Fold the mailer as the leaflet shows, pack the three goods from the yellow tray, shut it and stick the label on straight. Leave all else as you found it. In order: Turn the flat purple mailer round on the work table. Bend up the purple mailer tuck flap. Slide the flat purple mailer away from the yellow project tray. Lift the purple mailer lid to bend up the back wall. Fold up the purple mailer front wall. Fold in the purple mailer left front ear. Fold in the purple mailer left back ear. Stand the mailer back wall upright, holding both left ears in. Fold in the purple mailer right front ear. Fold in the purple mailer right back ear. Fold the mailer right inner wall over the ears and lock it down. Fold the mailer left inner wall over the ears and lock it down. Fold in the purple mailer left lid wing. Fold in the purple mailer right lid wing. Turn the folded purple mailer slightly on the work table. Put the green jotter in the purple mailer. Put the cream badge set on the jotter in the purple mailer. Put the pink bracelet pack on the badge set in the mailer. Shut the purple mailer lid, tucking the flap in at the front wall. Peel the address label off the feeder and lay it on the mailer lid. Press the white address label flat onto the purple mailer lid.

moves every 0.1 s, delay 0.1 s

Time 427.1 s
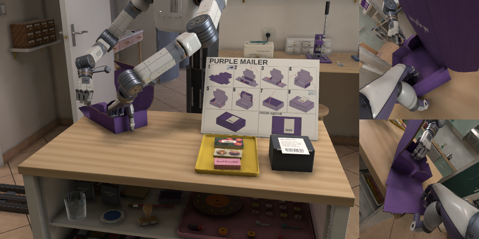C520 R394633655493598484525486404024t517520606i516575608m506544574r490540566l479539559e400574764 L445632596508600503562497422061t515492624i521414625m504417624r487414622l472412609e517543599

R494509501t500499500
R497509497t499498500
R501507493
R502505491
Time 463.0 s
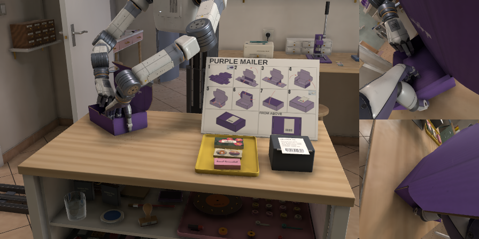C520 R417629632471595491561511422009t516538625i523562624m506561623r489544554l478542551e402572733 L443632595508600502563496422064t514492624i521417625m503411623r488418622l472417609e517547600

hold
hold
R499528511
hold
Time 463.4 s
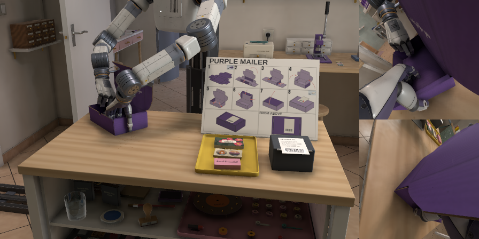C520 R417630632471595492561512422009t516537625i523562624m506561623r489543554l478542551e402572732 L443632595508600502563497422064t514492624i521417625m502410623r488418622l472417609e517547600

R497503497500500500500 L497503497500500499500
hold
hold
hold
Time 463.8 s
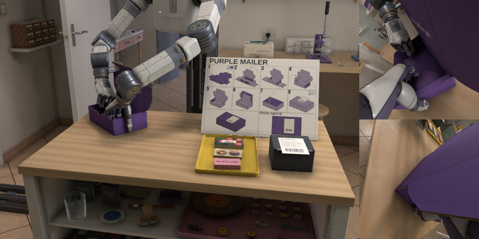C520 R416629631470595493562513422008t517538625i523562624m506561623r490543554l478542551e402572732 L442631594506600503563499423063t515492624i521417625m504411624r488418622l473417609e518548600

hold
R501516506500501497500 L505514504498501495500
R501526512501501496500 L510522506497502493500
R501528513 L511523505
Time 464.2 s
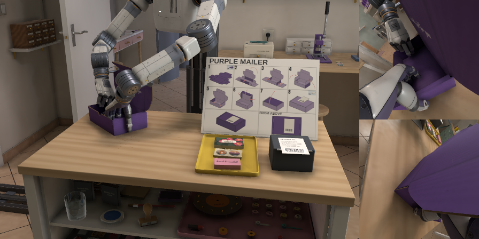C520 R417629632472595491561511422009t516537625i523562624m506561623r489544554l478542551e402572733 L443632595508600502563496422064t514493624i521417625m503411623r488418622l472417609e517547600

R500529513
R498528510
hold
hold
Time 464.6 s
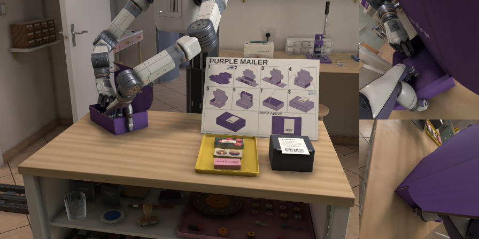C520 R417630632471595492562512422009t516537625i523562624m506561623r489543554l478542551e402572733 L443632595507600502563497422064t514492624i521417625m502411623r488418622l472417609e518548600

R497503497500500499500 L497503497500500499500
hold
hold
hold
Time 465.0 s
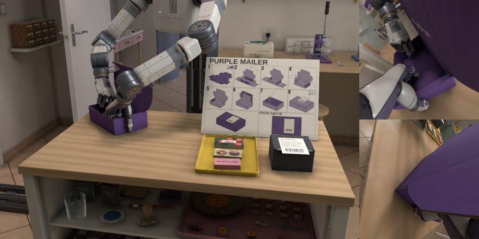C520 R417629632471595492562512422008t516538625i523562624m506561623r490544555l478542551e402572733 L443631595506600503563499422063t515492624i521417625m504411624r488418622l472417609e519548600

hold
R499517505501501498500 L504514502498501495500
R500527510 L508522504497502493500
R499529512502502498500 L509523504497501493500
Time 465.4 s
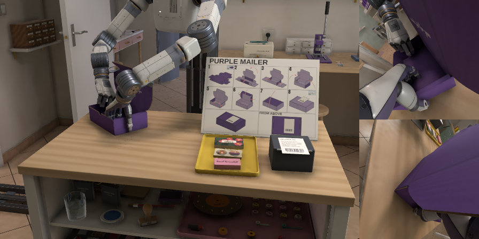C520 R417630632471595491562511422009t516537625i523562624m506561623r489544555l478542551e402572733 L443632595508600502563497422064t514493624i521417625m503411623r488418622l472417609e517548601

R499529512
hold
hold
hold
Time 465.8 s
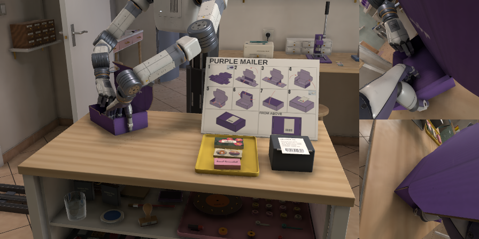C520 R417630632471595492561512422009t516537625i523562624m506561623r489543554l478542551e402572733 L443632595507600502563497423064t514493624i520417625m503411623r488418622l472417609e518548601

R497503498500500499500 L497503498500500499500
hold
hold
hold
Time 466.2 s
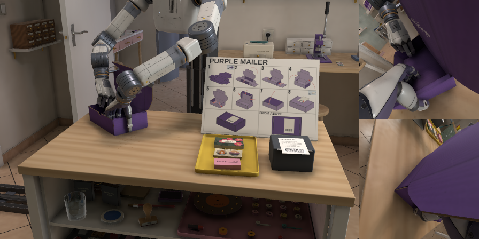C520 R417629632471595493561513422008t516538625i523562624m506561623r490544555l478542551e402572733 L442631594506600503563499423064t515493624i521417625m504411624r488418622l472417609e519548600

R499504499
R499508501 L501507501i500501500
R500519506501501498500 L505516503498501495500t500494500
R500527511 L509522504497502493500
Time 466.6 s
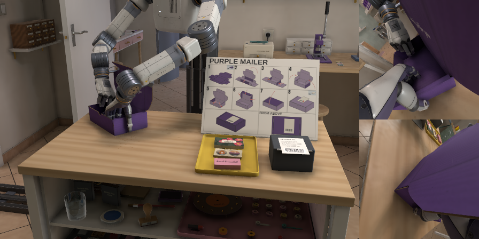C520 R417629632471595491561512422008t516538625i523562624m506561623r490544555l478542551e402572733 L443632595506600503563498423064t515493624i521417625m504411624r488418622l472417609e518548600

R500529512 L509523503t501494500
L509523503498502493500
R499528512503501497500
hold
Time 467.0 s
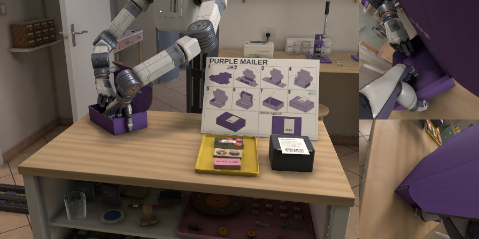C520 R417630632471595492561512422009t516537625i523562624m506561623r489543554l478542551e402572732 L443632595508600502563497422064t513493624i520417625m502411623r488418622l472417609e517548601

Li501500501
R497502498500500500500 L497502498500500500500
hold
Lt501495500
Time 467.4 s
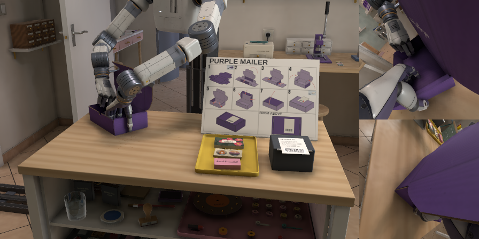C520 R416629632470595494561515422008t516539624i523562624m506561623r490544555l478542551e402572732 L443631594505600503564499423063t514492624i521417626m503411625r488418622l472417609e518549601

R500503500
hold
R500505500 L500505501
R501515505500501497500 L505512503498501495500t500494500i500501500
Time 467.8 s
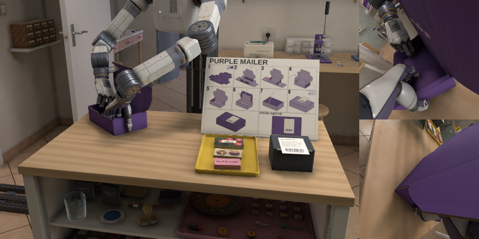C520 R416629631470595492561513422008t516539624i523562624m506561623r490544555l478542551e402572732 L442631594506600503563498423064t515493624i521417626m504411624r488418622l472417609e518548601

R502526512501501496500 L509521505497502492500
R502528513 L510523505
R501528513
hold
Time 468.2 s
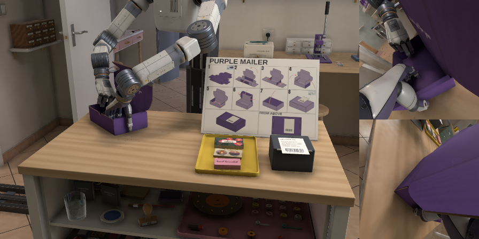C520 R417630632471595491561511422009t516537625i523562624m506561623r489543554l478542551e403572733 L443632595508600502563496422064t514493624i520417625m502411623r488418622l472417609e517548601

Li501501500
hold
R497503497500500500500 L497503497500500499500
hold
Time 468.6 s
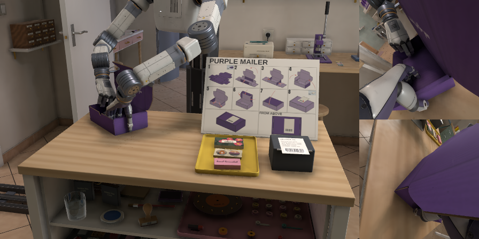C520 R417629632471595493562514422008t516538625i523562624m506561623r489544555l478542551e402572732 L443631595507600503563498422063t514492624i521417625m503410624r488418622l472417609e518549601

Lt501495500
hold
hold
R500516506501501497500 L504514503498501496500
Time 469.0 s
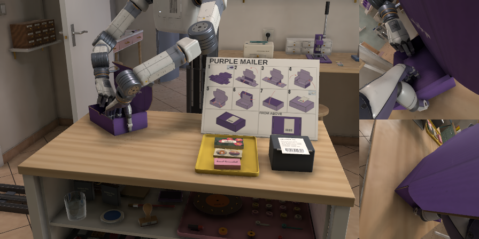C520 R417629632470595492562513422008t516538625i523562624m506561623r490544555l478542551e402573732 L443631594507600503563498422063t515492624i521418625m504411624r488418622l472417609e518549601

R500526511501501496500 L508522505497501493500
R500528512502501497500 L509523504
L509523503498502494500
R498528511 Li501500501
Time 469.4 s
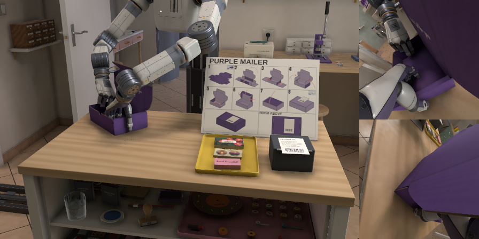C520 R417630632472595491561511422009t515537625i523562624m506561623r489543554l478542551e403572733 L443632595508600502563497422064t513493624i520418625m503411623r488418622l472417609e518549601

hold
hold
R497503498500500499500 L497503498500500499500
hold
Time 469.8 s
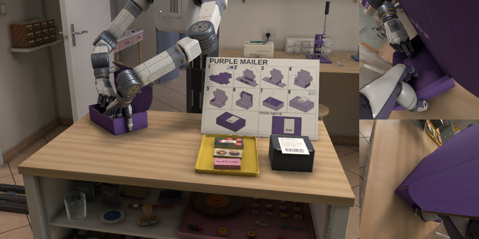C520 R417629632471595493562513423008t515538625i523562624m506561623r489544555l478542551e402572732 L443631595506600503563498423064t514492624i520417625m503410624r488418622l472417609e519550601

hold
Lt501495500
R499504499
R499508500
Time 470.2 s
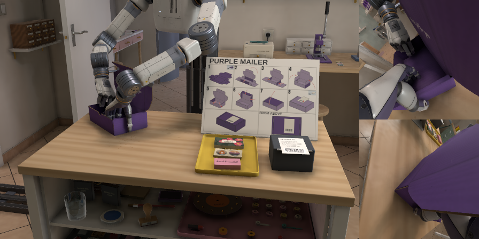C520 R417629632471595492562512422008t516538625i523562624m506561623r490544555l478542551e402573732 L442631595507600503563498423064t514493624i521418626m504411624r488418622l472417609e519549601

R500520506500501499500
R500530511501501498500
R500531512
R500531512
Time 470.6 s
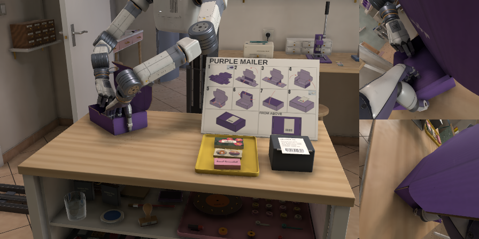C520 R417630631471595490561511422010t516537625i523562624m506561623r489543554l478542551e403573733 L443631595506600502563498423064t514493624i521418626m504411624r488418622l472417609e518549601

R498502498500500500500 L498502498500500500500
hold
L498501499500500499500
L499501501
